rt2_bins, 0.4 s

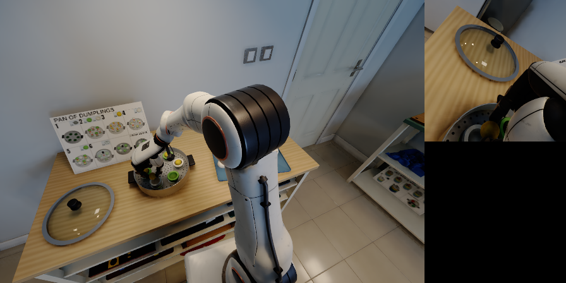R 519 267 112, 0 0 -100, 14 99 0, 12, tips 21 44 176, 22 90 178, 9 64 89, -14 61 80, -31 59 72. Base. Camera 20 134 748, 69 -21 -70, -29 -96 0

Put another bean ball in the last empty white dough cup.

0 128 127 128 128 128 128 255 128 128 128 128 128 128 128 128 128 128 128 128 128 128 128 128 128 128
